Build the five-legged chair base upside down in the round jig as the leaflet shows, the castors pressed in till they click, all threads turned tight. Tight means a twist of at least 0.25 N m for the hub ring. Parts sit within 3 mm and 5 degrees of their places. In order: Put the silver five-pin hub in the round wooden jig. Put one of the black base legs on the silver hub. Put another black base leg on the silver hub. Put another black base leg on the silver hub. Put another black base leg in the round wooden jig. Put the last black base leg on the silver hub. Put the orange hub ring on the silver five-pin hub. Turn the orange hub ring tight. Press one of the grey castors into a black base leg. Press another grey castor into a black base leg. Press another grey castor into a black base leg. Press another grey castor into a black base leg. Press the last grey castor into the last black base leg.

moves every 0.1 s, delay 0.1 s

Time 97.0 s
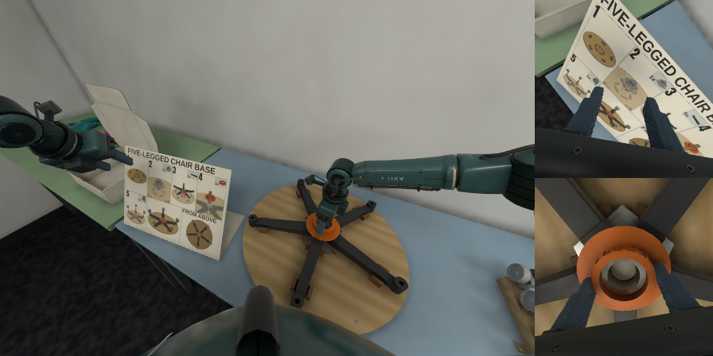C539 R546627340499600499555501584069e603542300 L400570348498579561596485523049e367539249

hold
hold
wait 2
R501500499500522500500
R501500499500545500500
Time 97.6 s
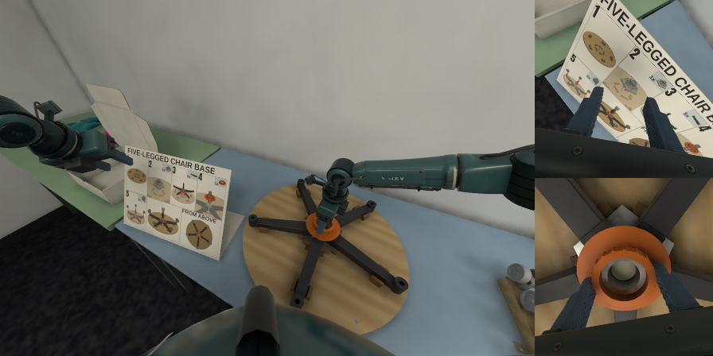C539 R546627340499600499555501584069e603542300 L400570348498579561596485523049e367539249

R501500499500553500500
R501500500499553500500e499500501
R501500500499553500500
R501500500499553501500
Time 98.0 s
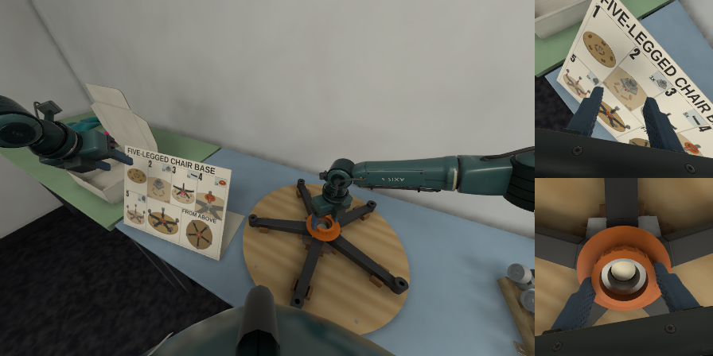C539 R546627340499600500599501516069e603542300 L400570348498579561596485523049e367539249

R501500500499553501500
R501500499499553501500e502498499
R501500499500553501500
R501500500500554501500
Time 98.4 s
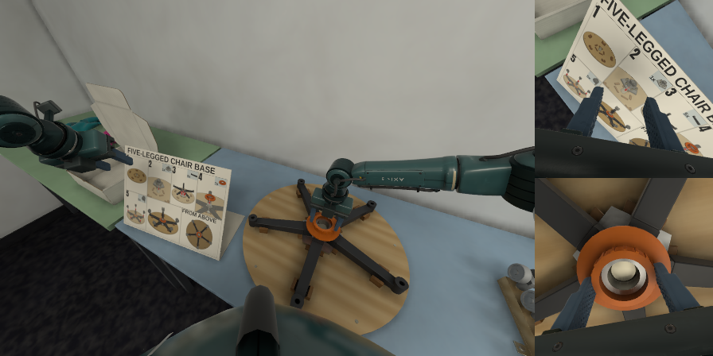C539 R546627339499600500580500440069e603542300 L400570348498579561596485523049e367539249

R501500500500553501500
R501500499500553501500
R502500499500554501500
R502500499499550500500e500499500
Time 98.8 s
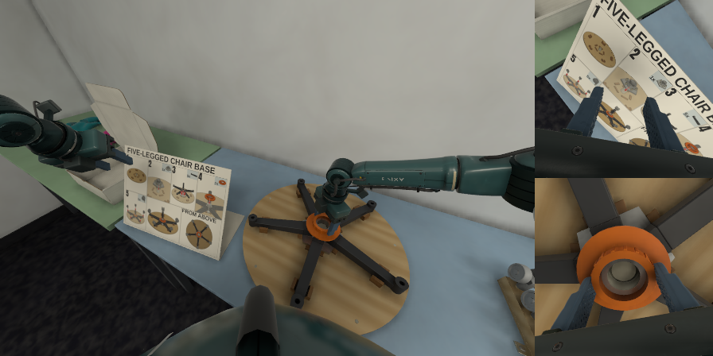C539 R546627339499600500523500403069e603543299 L400570348498579561596485523049e367539249

R502500499500531500500
R502500499500512500500
hold
hold
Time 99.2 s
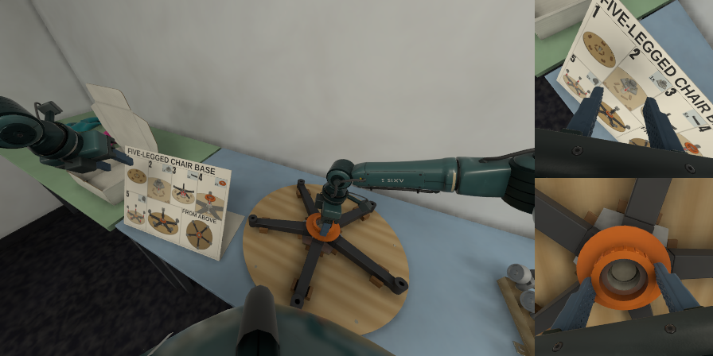C539 R546628340499600500474499403069e603544299 L400571348498579561596485523049e367539249

R500500500
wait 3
R500500500500500500510
hold
hold
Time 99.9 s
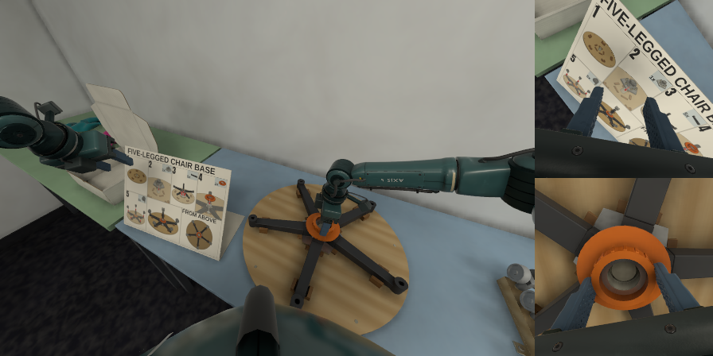C539 R546628340499600500474499403075e603544300 L400571348498579561596485523049e367539249

hold
R501500500
R502500499
R503500499500491500500
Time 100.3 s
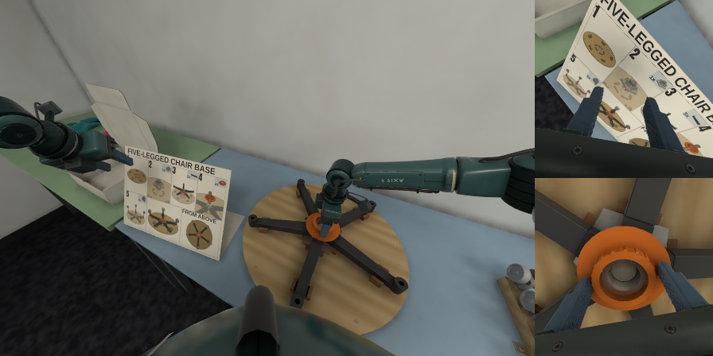C539 R546628339499600500474499403079e604544299 L400571348498579561596485523049e367539249

R502500499500470500500
R500500500500454500500
R500500500500448500500
R500500500501446500500e499497501
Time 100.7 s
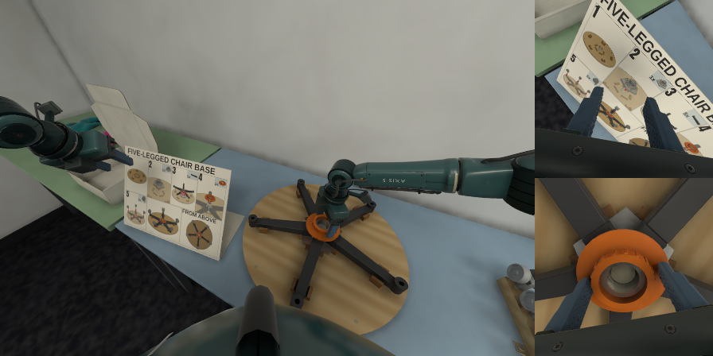C539 R547628339499600499523500403079e604544299 L400571348498579561596485523049e367539249

R500500500501446500500
R499500500501446500500
R500500500500446499500
R501500500500446499500e499496501
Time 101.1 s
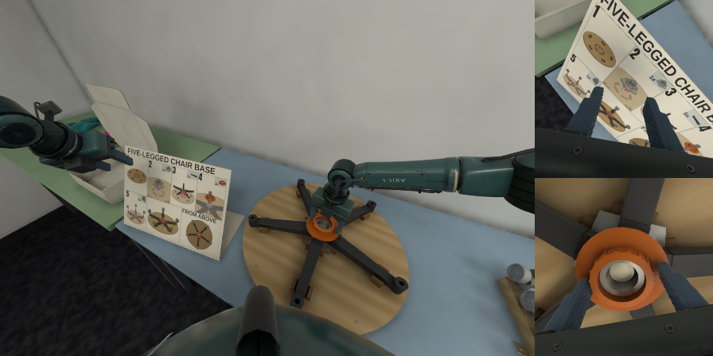C539 R547628339499600499591501459079e604543299 L400571348498579561596485523049e367539249

R500500500501446500500
R500500500501446500500
R500500500500446500500
R500500500500447500500
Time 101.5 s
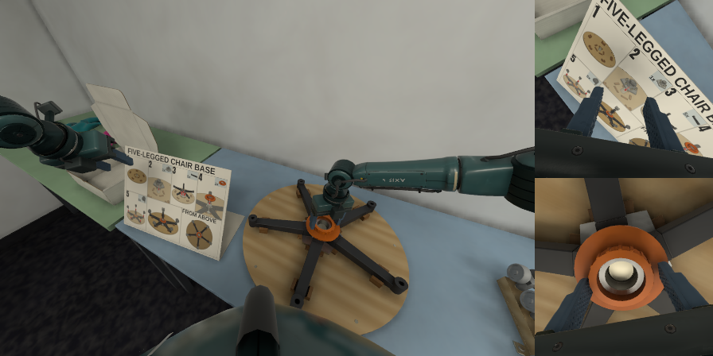C539 R547628339499600499592501539079e603543299 L400571348498579561596485523049e367539249

R500500500500446500500e499498501
R500500500501446500500
R500500500501446500500
R500500500500446500500
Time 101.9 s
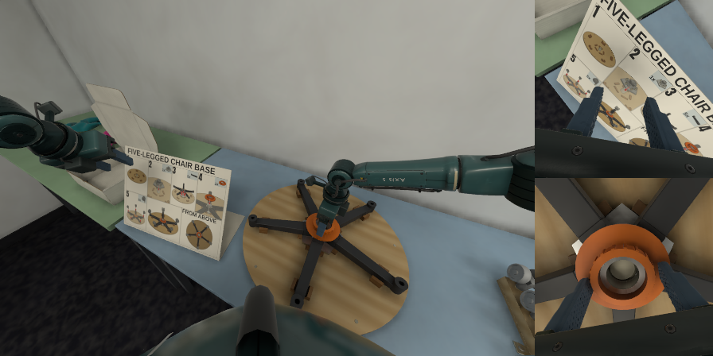C539 R547628339499600500536501593079e603542299 L400571348498579561596485523049e367539249

R500500500500445500500e499498501
R500500500500447500500
R500499500501446500500
R500500500501446500500
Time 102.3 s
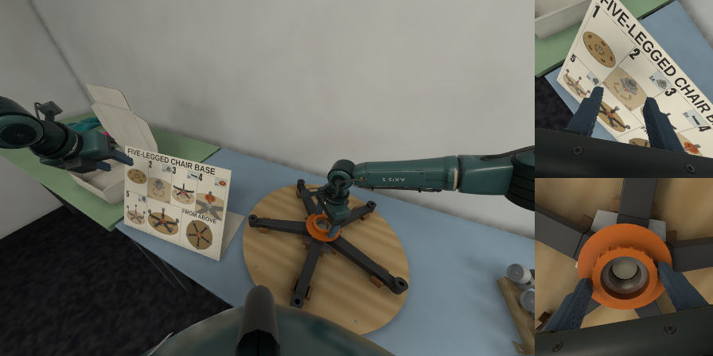C539 R547628339499600500457500590079e603542299 L400571348498579561596485523049e367539249

R500500500500446500500
R500500500500446500500e498498503
R500500500500446500500
R500500500501446500500
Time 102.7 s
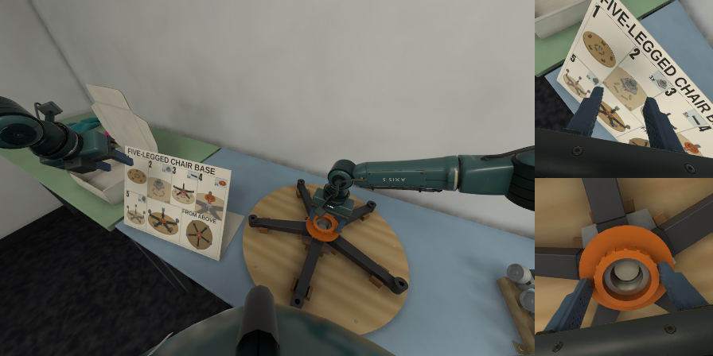C539 R547628339499600499408499540079e603542300 L400571348498579561596485523049e367539249

R500500500501446500500
R500500500501446500500e499499501
R500500500500446499500
R500500500500455499500
